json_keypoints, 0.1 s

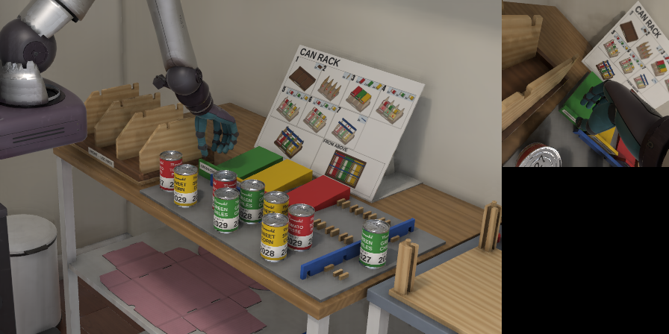R 493 -37 906, 0 0 -100, 97 23 0, 26, tips 15 26 125, 21 67 125, 4 68 125, -13 68 122, -28 70 109. Base. Camera -618 -1531 1662, 59 71 -39, 78 -63 4
{"arm": {"points": [493.6, -37.1, 1026.2, 470.9, -42.1, 906.2, 515.9, -31.7, 906.2], "thumb": [15.3, 26.1, 124.7], "index": [21.4, 66.9, 125.5], "middle": [4.4, 67.7, 125.2], "ring": [-13.0, 67.7, 121.6], "little": [-27.7, 70.1, 109.4]}, "base": [0.0, 0.0, 0.000]}

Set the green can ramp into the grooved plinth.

{"arm": {"points": [493.5, -37.8, 1018.6, 470.9, -42.7, 898.7, 515.6, -32.4, 898.6], "thumb": [15.3, 26.3, 124.7], "index": [21.4, 66.8, 125.5], "middle": [4.4, 67.8, 125.1], "little": [-27.2, 69.4, 109.4]}, "base": [-0.1, 0.1, 0.000]}
